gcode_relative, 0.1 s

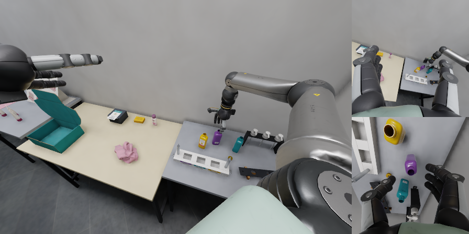R 479 -583 1023, -1 0 -100, 81 -58 -1, 65, tips 0 -43 145, 23 40 146, 0 40 146, -23 40 146. L 514 3 1493, 57 -75 -33, -68 -66 32, 126, tips 0 76 145, 23 -74 147, 0 -74 147, -23 -74 147. Base. Camera 127 -45 1610, 64 -39 -66, -52 -86 0

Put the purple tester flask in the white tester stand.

T1 G91 G1 X-0.2 Y-1.3 Z-10.3 A0.2 B0.1 C0.3 S60.6
T1 M100 (thumb) 0.0 4.7 -0.3
T1 M100 (index) 0.0 -4.3 -0.1
T1 M100 (middle) 0.0 -4.4 -0.1
T1 M100 (ring) 0.0 -4.4 -0.1
